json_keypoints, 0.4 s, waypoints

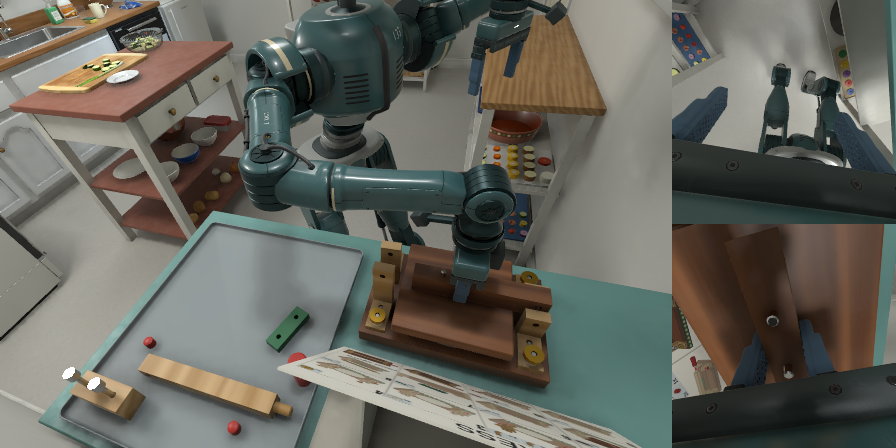R 553 -179 102, 1 0 -100, -57 82 0, 32. L 313 163 286, 0 0 -100, 0 -100 0, 110. Base. Camera 729 -515 613, -61 36 -70, 58 81 -10
{"right": {"points": [552.1, -179.2, 221.9, 567.7, -200.1, 101.9, 537.9, -157.7, 101.9]}, "left": {"points": [313.4, 162.9, 406.3, 313.4, 97.8, 286.3, 313.2, 227.8, 286.2]}, "base": [0.0, 0.0, 0.000]}

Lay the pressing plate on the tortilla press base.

{"right": {"points": [551.7, -179.1, 213.9, 558.3, -187.1, 93.9, 546.7, -170.6, 93.9]}, "left": {"points": [312.7, 163.1, 406.5, 312.7, 98.0, 286.6, 312.6, 228.0, 286.4]}, "base": [0.1, 0.1, 0.000]}
